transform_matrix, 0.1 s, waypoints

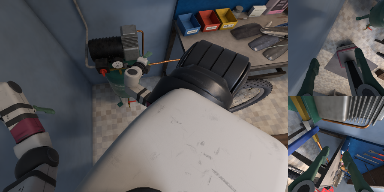R 364 -470 865, 20 -89 -42, 4 -42 91, 38. L 536 93 888, -6 3 -100, 0 -100 -3, 100. Camera 111 -81 1436, 22 -31 -92, -81 -59 0
right matrix: 0.980 0.042 0.195 0.364 0.195 -0.418 -0.887 -0.470 0.044 0.907 -0.418 0.865; gripper: 0.038
left matrix: 0.998 0.002 -0.062 0.536 0.004 -0.999 0.032 0.093 -0.062 -0.032 -0.998 0.888; gripper: 0.100

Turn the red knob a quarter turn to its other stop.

right matrix: 0.947 0.200 0.250 0.373 0.298 -0.264 -0.917 -0.458 -0.118 0.943 -0.310 0.871
left matrix: 0.998 -0.002 -0.064 0.536 0.001 -0.999 0.034 0.093 -0.064 -0.034 -0.997 0.887
